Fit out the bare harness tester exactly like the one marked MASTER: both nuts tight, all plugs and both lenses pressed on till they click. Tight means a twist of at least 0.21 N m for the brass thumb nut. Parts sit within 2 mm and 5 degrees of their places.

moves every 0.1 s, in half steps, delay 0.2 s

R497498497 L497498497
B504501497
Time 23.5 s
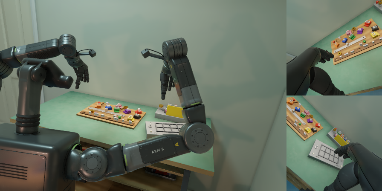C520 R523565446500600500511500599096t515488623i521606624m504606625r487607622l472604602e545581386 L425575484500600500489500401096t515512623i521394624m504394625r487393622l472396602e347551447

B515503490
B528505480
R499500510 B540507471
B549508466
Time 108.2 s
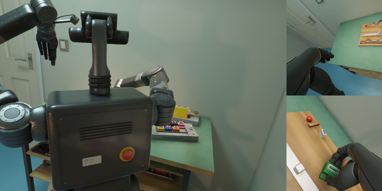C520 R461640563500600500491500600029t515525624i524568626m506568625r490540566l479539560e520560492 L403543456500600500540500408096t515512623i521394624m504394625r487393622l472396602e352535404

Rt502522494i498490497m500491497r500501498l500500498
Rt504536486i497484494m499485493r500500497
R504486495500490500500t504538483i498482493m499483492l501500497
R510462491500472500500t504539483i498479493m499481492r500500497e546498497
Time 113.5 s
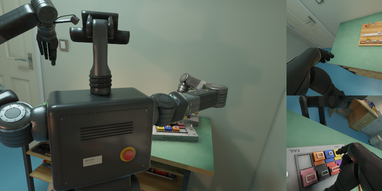C520 R555621510499600501435500424072t515488623i516605624m506544574r490540566l479539560e585568457 L403543456500600500540500408096t515512623i521394624m504394625r487393622l472396602e352535404

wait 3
R497498501501504503500t501502501i500497501
R491498518504512506500t500512502i499489502
R483500536509524510500t500518502i499484502
R475502553516536514500t500515501i500486501
R472506560522546516500t500511500i500490500
R472510562526552518500t500510500i500491500
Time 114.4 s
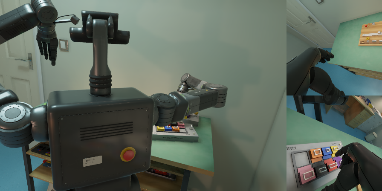C520 R553621514496600504429500430057t515498625i515595626m506544574r490540566l479539560e585568458 L403543456500600500540500408096t515512623i521394624m504394625r487393622l472396602e352535404

R472512560526552516500t500513500i500491500
R472516554529552513500i500490500
R472520549530552511500t500504499i500497499
R474526544531554507500t501517497i501483497m500500497r500501498l500500498
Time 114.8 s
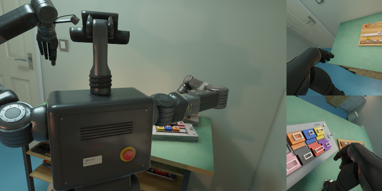C520 R548623527490597521410500457036t515512625i515582626m506544574r490540566l479539560e586569456 L403543456500600500540500408096t515512623i521394624m504394625r487393622l472396602e352535404

R475530540532554505500t500501500i500498500m500500499r500500501l500499500
R477536534534554501500t501508499i501488499r501500500l500500499
R482540527532550501500t500493501i500506501m500500502r500500501l500500501
R486544516525538500500
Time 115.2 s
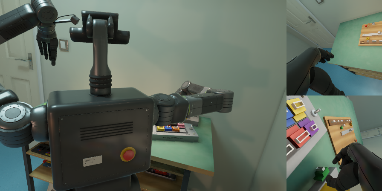C520 R543628537497590543400501492016t515526623i515569624m506543572r490540565l479539559e590571450 L403543456500600500540500408096t515512623i521394624m504394625r487393622l472396602e352535404

R490542505517526500500
R494526500511514500500
hold
R497500497
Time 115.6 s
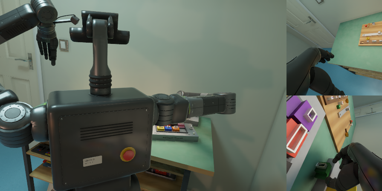C520 R541637542511582556402500520024t515520624i516575625m506543574r490540566l478539559e591572447 L403543456500600500540500408096t515512623i521394624m504394625r487393622l472396602e352535404

hold
hold
hold
hold
